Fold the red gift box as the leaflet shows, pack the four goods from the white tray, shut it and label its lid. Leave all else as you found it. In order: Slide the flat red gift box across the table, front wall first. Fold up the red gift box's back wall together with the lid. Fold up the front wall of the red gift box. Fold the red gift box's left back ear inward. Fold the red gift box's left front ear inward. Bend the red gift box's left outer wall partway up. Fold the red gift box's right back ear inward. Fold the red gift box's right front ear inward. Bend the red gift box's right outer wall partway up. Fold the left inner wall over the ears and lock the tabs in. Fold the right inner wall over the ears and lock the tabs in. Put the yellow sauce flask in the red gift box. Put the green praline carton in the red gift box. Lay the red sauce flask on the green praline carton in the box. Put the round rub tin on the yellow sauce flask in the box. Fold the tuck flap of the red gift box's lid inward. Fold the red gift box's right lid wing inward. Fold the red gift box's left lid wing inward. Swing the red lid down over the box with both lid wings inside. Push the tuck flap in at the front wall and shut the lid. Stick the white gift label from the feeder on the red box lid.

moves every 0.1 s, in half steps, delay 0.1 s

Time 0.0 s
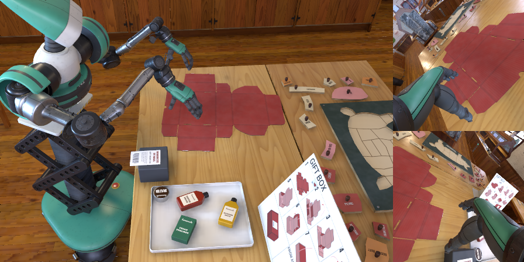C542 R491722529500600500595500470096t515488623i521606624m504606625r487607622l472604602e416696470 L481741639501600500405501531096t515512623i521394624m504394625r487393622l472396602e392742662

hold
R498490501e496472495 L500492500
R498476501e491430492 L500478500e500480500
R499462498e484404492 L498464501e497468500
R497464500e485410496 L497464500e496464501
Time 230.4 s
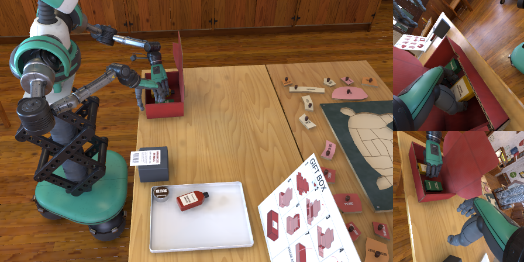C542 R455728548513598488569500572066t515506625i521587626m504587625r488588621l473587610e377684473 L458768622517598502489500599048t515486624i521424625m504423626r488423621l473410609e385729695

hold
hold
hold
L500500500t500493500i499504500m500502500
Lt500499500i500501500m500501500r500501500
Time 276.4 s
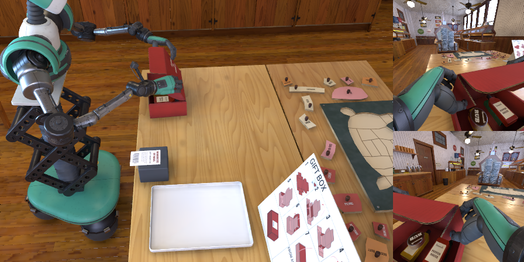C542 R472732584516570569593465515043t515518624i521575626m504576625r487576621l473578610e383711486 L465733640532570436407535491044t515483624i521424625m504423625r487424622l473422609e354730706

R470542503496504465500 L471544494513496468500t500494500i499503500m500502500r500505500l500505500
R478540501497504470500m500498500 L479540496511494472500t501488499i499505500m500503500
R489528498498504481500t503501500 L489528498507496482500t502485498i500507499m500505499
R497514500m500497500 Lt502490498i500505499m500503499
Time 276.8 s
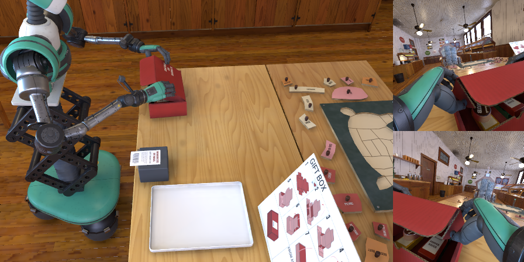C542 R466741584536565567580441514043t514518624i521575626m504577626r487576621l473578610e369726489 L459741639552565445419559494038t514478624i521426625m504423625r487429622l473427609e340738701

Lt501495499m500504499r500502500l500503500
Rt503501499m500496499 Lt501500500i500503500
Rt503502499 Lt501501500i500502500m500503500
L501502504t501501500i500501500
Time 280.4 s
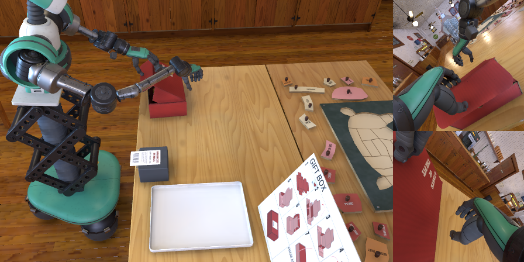C542 R496744607520597513523482596042t515518624i521575625m504575625r487576621l473578610e416707527 L448731612530595502405530495053t515487624i521419626m504419625r487420622l473417609e384731682

R482542509 Lt499499501
R489520498 Li501501500
R496504501502500499500
Lt500499500
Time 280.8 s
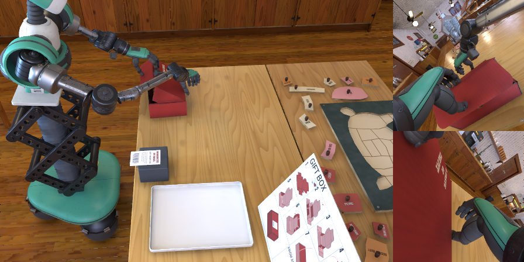C542 R493754611521597513522483596042t515518624i521575625m504575625r487576621l473578610e415710529 L448731612530595502405530495052t514487625i521420625m504420625r487420622l473417609e384731682

R500500500
L506504501
L520514503i499500500
L531524504t500499499
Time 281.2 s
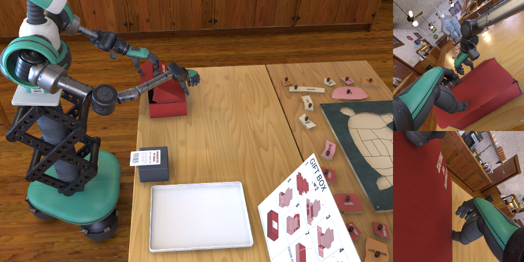C542 R493754611521597513522482596042t515518624i521575625m504575625r487576621l473578610e415710528 L448732612530595502405530495052t514487625i522420625m504420625r487420622l473417609e384731682

L536528505
L532528506499500496500t501495499i500502500m500501500r500503500l500504500
L524530505500500490500t501490500i500504500m500502500r500505500l500506500
L512534503501500484500
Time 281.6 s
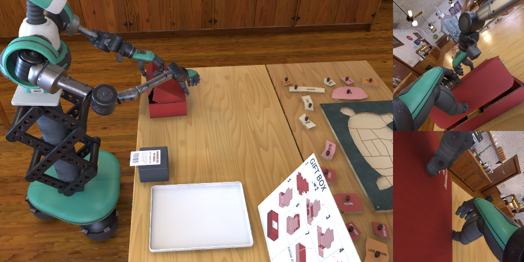C542 R493754611521597513522482596042t515518624i521575625m504575625r487576621l473578610e415710528 L455737613531595502405531495055t515490624i521420625m504420625r487421622l473420609e382732683

L497536500502500476500
Rt502500500 L486534498502500473500t501492500
L482528496502500476500
L486520498500500483500t501495500r500501500
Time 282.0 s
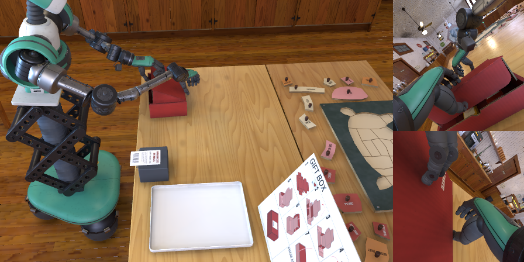C542 R493754611521597513522482596041t514518624i521575625m504575625r487576621l473578610e415710528 L455742613544590503411545496051t514487625i521421625m504421625r487424622l473423609e377734686

L490510497t501497500i500502500
Rt502500500 L496504498t500498500i500502500m500501500
Lt500499500i500501500
Lt501497500i500502500
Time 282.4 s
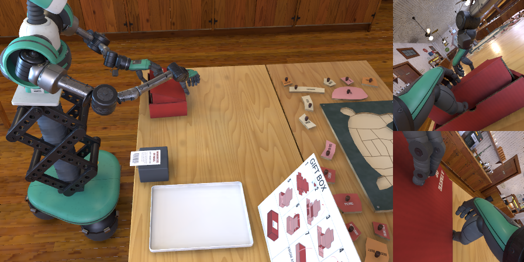C542 R493754611521597513522482596042t514518624i521575625m504575625r487576621l473578610e415710528 L454745613551586503414551496054t514489625i521420625m504420626r487423622l473423609e374736687

Lt501494500i500503500
Lt501491499i500504500m500502499
Rt501501500i500499500m500499500r500499500l500499500 L490498500500500503500t501496500i500502500m500501500r500501500e502496503
L474494499500500510500t500501500i500499500m500500501r500501500e502496503
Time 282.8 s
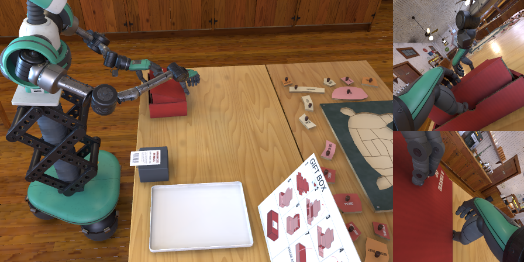C542 R493754611521597513522482596041t514519624i521575625m504575625r487576621l473578610e415710529 L453745613550586503414550496054t514489625i521419626m504419625r487423622l473423609e374735687

Rt502501500 L463496497499500516500t500502500i500499500m500499500r500499500l500499500
Rt501500500 L459504495499500516500t499504500i500499500m500499500r500498500l500498500
R504474499 L465516496500500513500t500502500
R511432502t499500500 L475528496500500510500
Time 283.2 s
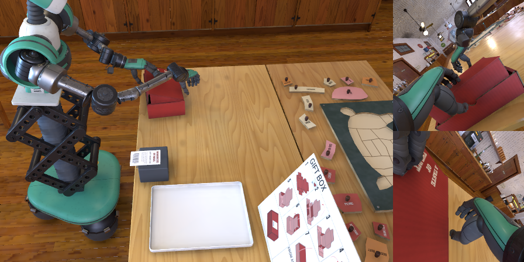C542 R493754611521597513522482596040t516519624i521574625m504574625r487575621l473577610e415710528 L446745612543590502410543496060t514491625i521416626m504416626r487421622l473422609e374736687

R512418479505508496500 L483532498499500508500l500499500
R502442439515522486500 L489530498499500506500m500503499
R493470400523536480500 L493524498501500504500m500504499
R487480385528540477500e426516368 L496516498
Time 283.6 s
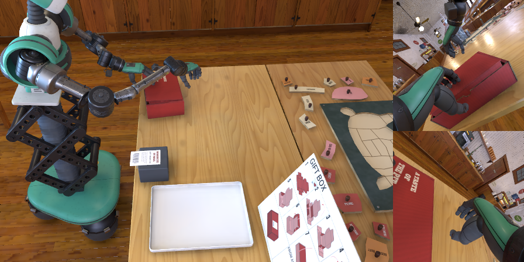C542 R495740603528594517531474592040t515519624i521574625m504574625r487575621l473577610e414707521 L443751612538592502408538496060t514491625i521417626m504415626r487421622l473420609e371737687

R486484384529540476500e418508379 L499512498m500504500
R485486386529540476500 L498514501m500504500
R485486389528542477500 L501498502498500504500
R486486391528540477500 L506472501498500511500m500504500e524490495
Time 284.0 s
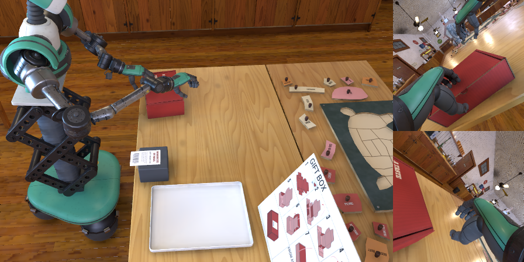C542 R493736577553582523551448568040t515519624i521574625m504574625r487575621l473577610e392711492 L442753612537593502407537496059t514491625i521417626m504417626r487421622l473420609e370738687

R487486392529540476500e403548460 L508448501499500516500t500499500i500499500m501500500r500499500l500498500
R487486392528540474500e400566483 L510442500500500517500m500497500r500494500l500496500
R486486394526540475500 L511454512502514516500l500496500
R482488392528542477500 L515474534507538512500l500496500
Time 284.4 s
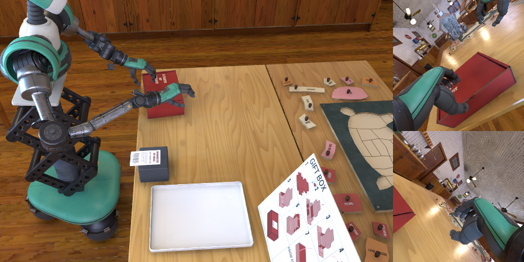C542 R491732557570568522555429544040t515519624i521574625m504574625r487575621l473577610e377719487 L443744612527596501404527496059t514491625i521417626m504417625r487417622l473417609e376735685

R474492392529544476500 L517488552509558508500r501499499l500497500
R463496393526544475500 L516492558509564508500t501500500
R448502394523538480500 L517492557509564508500
R436508398515528486500 L518492554508564511500
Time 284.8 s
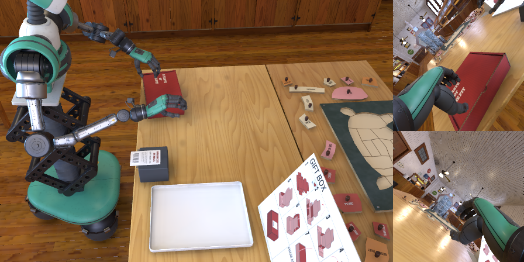C542 R483729532586550510549413509040t515519624i521574625m504574625r487575621l473577610e350744504 L447741623519598498411518542059t515491625i521417626m504416625r488415621l473414609e372724702

R426510408508516494500 L518492554508564511500
R417512419 L519492556507564510500
R412512429 L519494556509564508500
R409514431 L519494553509564508500
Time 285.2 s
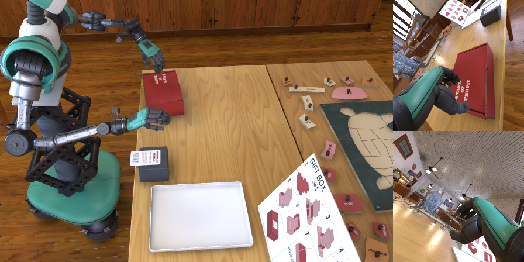C542 R466731515588547505547412503040t515519624i521574625m504574625r487575621l473577610e330740504 L451740635511599498438508578059t515491625i521417626m504416625r488415621l473414609e372715709

R409514431 L518494551508566511500
R410514430 L518492551508566511500
R409516431 L513492540506552508500
R407520432502500499500 L504496519502526503500
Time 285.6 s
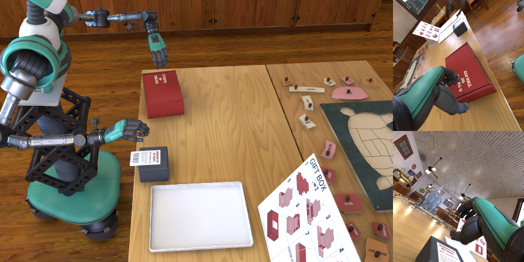C542 R447733501588547505547412503040t515519624i521574625m504574625r487575621l473577610e311729504 L454738645504600500477501597059t515491625i521417626m504416625r488415621l473414609e379711706

R410532443
R416550458
R439572478 L500500500
R471592502
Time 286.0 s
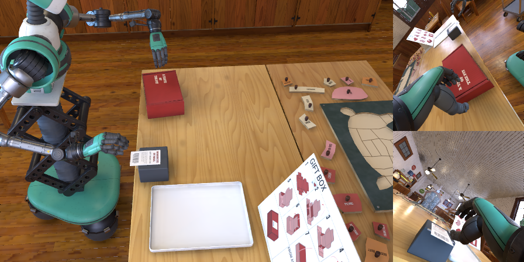C542 R432741492589546505546411503040t515519624i521574625m504574625r487575621l473577610e301723507 L454738645503600500480500598059t515491625i521417626m504416625r488415621l473414609e380711706

R496580511
R502542509
hold
hold
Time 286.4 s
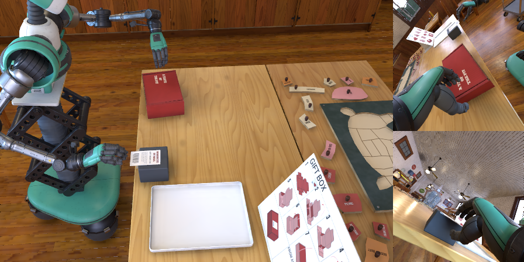C542 R430753494589546505546411502040t515519624i521574625m504574625r487575621l473577610e302728512 L454738645503600501479500598059t515491625i521417626m504416625r488415621l473414609e380711706

hold
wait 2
L501502502
hold
hold
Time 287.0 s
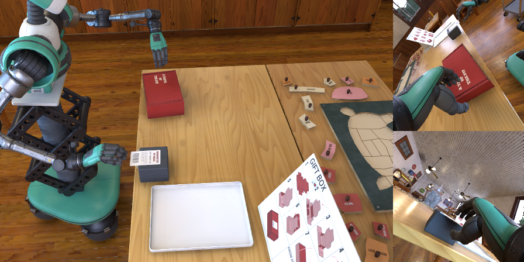C542 R430753494588546505546411502040t515519624i521574625m504574625r487575621l473577610e301728512 L454738646503600501479500598059t515491625i521417626m504416625r488415621l473414609e380711706

L500500500
hold
R506500501t500502500i500497500m500498500r500498500l500499500
R530504503t500505500i500495500m500495500r500495500l500496500
R554506502500498500500i500495500
R554504502t500504500i500495500m500495500r500495500l500497500
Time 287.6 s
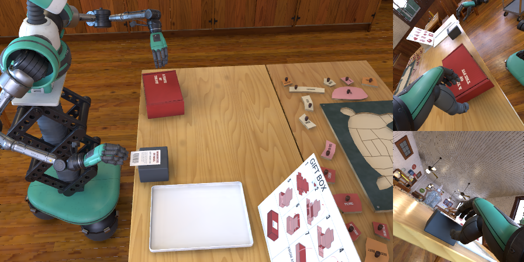C542 R432754494588546505546411502035t515521624i521571625m504572625r487573621l473575610e303729511 L454738646503600501479500598059t515491625i521417626m504416625r488415621l473414609e380711706

R537502503t500504500i500495500m500495500r500496500l500496500
R516500501t500504500i500494500m500495500r500496500l500496500
R504498502t500504500i500494500m500495500r500496500l500495500
Rt500504500i500494500m500495500r500496500l500495500
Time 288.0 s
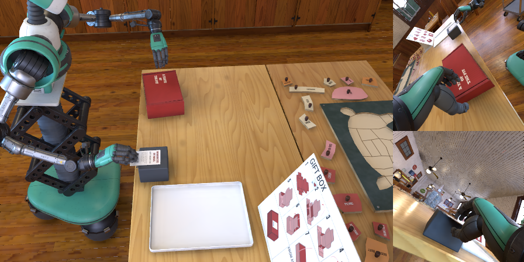C542 R441754494588546506546411503022t515527624i521564626m504565625r487566621l473570610e310732508 L454738646503600501479500598059t515491625i521417626m504416625r488415621l473414609e380711706

Rt500504500i500494500m500495500r500496500l500494500
Rt500504500i500494500m500495500r500496500l500494500
Rt500504500i500494500m500495500r500496500l500494500
Rt500504500i500499499m500495500r500495500l500494500
